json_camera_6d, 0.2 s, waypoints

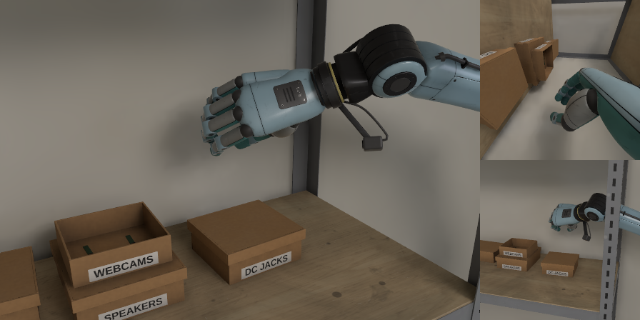R -15 -27 743, -54 32 78, -79 11 -60, 28, tips 18 33 148, 25 78 149, 4 79 149, -15 79 145, -33 82 130. Camera 1569, -1 -94 -35
{"arm": {"position": [-0.015, -0.027, 0.743], "rotation": [0.280, 0.940, -0.196, -0.793, 0.112, -0.598], "gripper": 0.028, "thumb": [0.018, 0.033, 0.148], "index": [0.025, 0.078, 0.149], "middle": [0.004, 0.079, 0.149], "ring": [-0.015, 0.079, 0.145], "little": [-0.033, 0.082, 0.130]}}

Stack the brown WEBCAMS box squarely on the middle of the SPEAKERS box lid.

{"arm": {"position": [-0.007, -0.032, 0.749], "rotation": [0.282, 0.939, -0.197, -0.795, 0.113, -0.595], "gripper": 0.028, "thumb": [0.018, 0.033, 0.148], "index": [0.025, 0.078, 0.149], "middle": [0.004, 0.078, 0.149], "ring": [-0.015, 0.079, 0.145], "little": [-0.033, 0.082, 0.130]}}
